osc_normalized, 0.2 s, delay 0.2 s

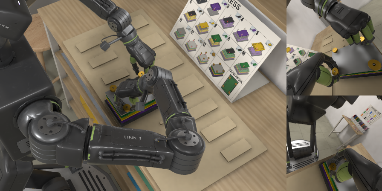R 334 -48 91, -1 0 -100, -58 81 0, 19, tips 14 31 124, 24 65 125, 6 64 125, -9 40 63, -21 39 57. L 451 52 91, 0 1 -100, -36 93 0, 19, tips 16 -30 124, 24 -64 125, 6 -65 125, -10 -40 64, -21 -39 58. Base. Camera 3 -709 1191, 30 50 -81, 85 -52 0

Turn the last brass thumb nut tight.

[0.000, 0.000, 0.000, -0.003, 0.001, -0.403, 0.92, 0.000, 0.000, 0.000, 0.000, 0.000, 0.000, 0.000, 0.000, 0.000, 0.000, 0.000, -0.017, -0.001, -0.001, -0.008, 0.003, 0.001, -0.001, -0.002, 0.002, -0.407, 0.93, 0.000, 0.000, 0.000, 0.000, 0.000, 0.000, 0.001, 0.009, 0.000, 0.000, 0.000, -0.007, -0.003, 0.000, -0.008, 0.000, 0.000, 0.000]
